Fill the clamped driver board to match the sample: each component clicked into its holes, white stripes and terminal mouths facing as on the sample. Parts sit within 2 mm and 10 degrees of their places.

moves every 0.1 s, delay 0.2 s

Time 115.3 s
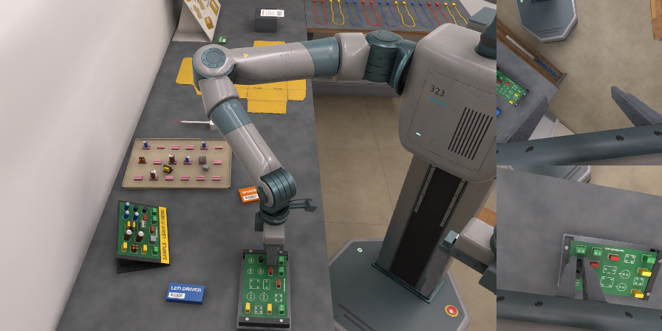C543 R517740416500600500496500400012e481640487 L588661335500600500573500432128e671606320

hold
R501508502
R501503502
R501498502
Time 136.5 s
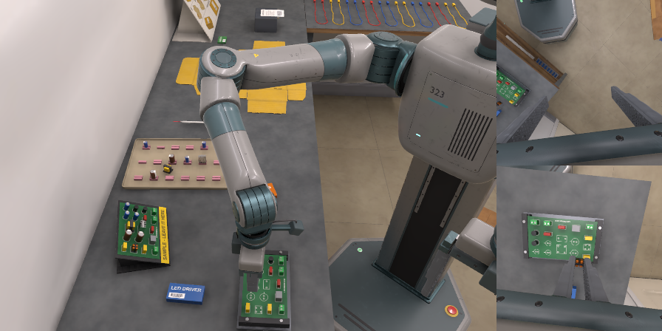C543 R505723388500600500489500401017e486631467 L588661335500600500573500432128e671606320

R503531497
R501523500
R501513501
R501506501500500500500
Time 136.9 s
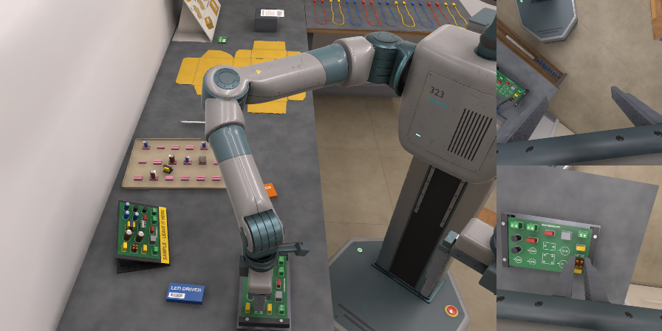C543 R509736382500600500495500400017e489639460 L588661335500600500573500432128e671606320

hold
hold
hold
hold
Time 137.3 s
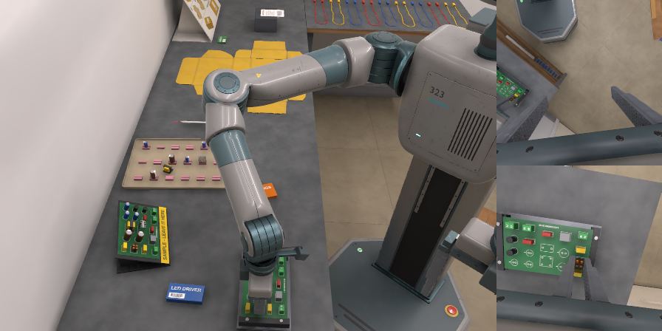C543 R509739382500600500495500400017e489641460 L588661335500600500573500432128e671606320

hold
R499499501
R499499502
hold
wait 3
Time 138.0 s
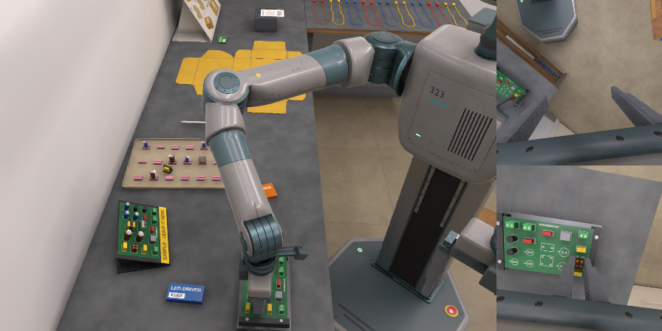C543 R509739382500600500495500400017e489641460 L588661335500600500573500432128e671606320

R500501501
R500502500
R500504500
R501504500
R501503501
hold
